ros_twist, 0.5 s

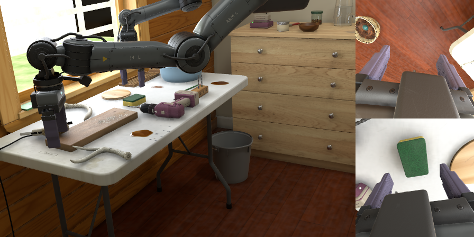R 489 -481 838, 0 1 -100, 76 -65 0, 94. L 644 400 962, 0 0 -100, 0 -100 0, 94. Base. Camera 387 1430 1362, -4 -94 -35, -100 7 -7

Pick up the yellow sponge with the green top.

right_twist: {linear: {x: 0.005, y: -0.001, z: -0.122}, angular: {x: -0.01, y: 0.01, z: 0.02}}
right_gripper: {position: 0.083}
left_twist: {linear: {x: 0.000, y: 0.000, z: 0.000}, angular: {x: 0.00, y: 0.00, z: 0.00}}
left_gripper: {position: 0.094}
cmd_vel: {linear: {x: 0.000, y: 0.000}, angular: {z: 0.000}}
